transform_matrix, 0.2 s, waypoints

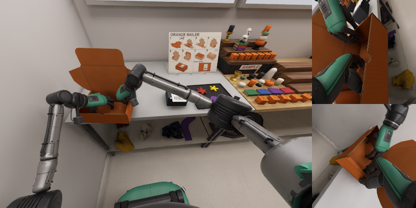R 545 56 862, 29 -23 -93, 14 97 -19, 8, tips 17 37 125, 22 57 127, 4 63 124, -12 57 121, -27 60 109. L 549 205 819, 26 11 -96, -46 89 -3, 68, tips 16 -4 124, 23 -86 125, 4 -87 126, -12 -88 122, -27 -90 109. Base. Head -9 40. Camera 143 -14 1279, 66 -12 -74, -15 -99 2
right matrix: -0.945 0.145 0.292 0.545 0.078 0.970 -0.229 0.056 -0.316 -0.194 -0.929 0.862; gripper: 0.008; thumb: 0.017 0.037 0.125; index: 0.022 0.057 0.127; middle: 0.004 0.063 0.124; ring: -0.012 0.057 0.121; little: -0.027 0.060 0.109
left matrix: -0.846 -0.463 0.263 0.549 -0.452 0.886 0.107 0.205 -0.282 -0.028 -0.959 0.819; gripper: 0.068; thumb: 0.016 -0.004 0.124; index: 0.023 -0.086 0.125; middle: 0.004 -0.087 0.126; ring: -0.012 -0.088 0.122; little: -0.027 -0.090 0.109
base: 0.000 0.000 0.000
head: -0.157 0.694

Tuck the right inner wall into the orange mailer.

right matrix: -0.972 0.140 0.190 0.541 0.081 0.954 -0.289 0.058 -0.222 -0.266 -0.938 0.872; gripper: 0.000; thumb: 0.015 0.052 0.120; index: 0.020 0.040 0.122; middle: 0.004 0.064 0.124; ring: -0.013 0.056 0.121; little: -0.028 0.061 0.109
left matrix: -0.853 -0.463 0.240 0.548 -0.444 0.886 0.133 0.206 -0.274 0.007 -0.962 0.813; gripper: 0.067; thumb: 0.015 -0.005 0.124; index: 0.025 -0.085 0.125; little: -0.028 -0.089 0.109
